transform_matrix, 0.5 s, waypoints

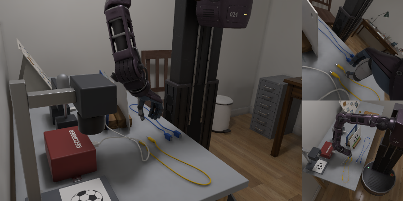R 169 -413 115, -8 -2 -100, -21 98 0, 22, tips 12 22 104, 17 57 105, 4 57 105, -11 57 102, -23 59 92. Base. Camera 819 -773 445, -81 47 -35, 48 87 4
matrix: -0.975 -0.209 -0.081 0.169 -0.208 0.978 -0.017 -0.413 0.083 0.000 -0.997 0.115; gripper: 0.022; thumb: 0.012 0.022 0.104; index: 0.017 0.057 0.105; middle: 0.004 0.057 0.105; ring: -0.011 0.057 0.102; little: -0.023 0.059 0.092
base: 0.000 0.000 0.000

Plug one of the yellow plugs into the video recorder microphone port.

matrix: -0.975 -0.206 -0.085 0.168 -0.206 0.978 -0.018 -0.413 0.086 0.000 -0.996 0.098; gripper: 0.011; thumb: 0.013 0.034 0.101; index: 0.017 0.051 0.104; middle: 0.004 0.054 0.104; ring: -0.010 0.056 0.102; little: -0.023 0.059 0.091
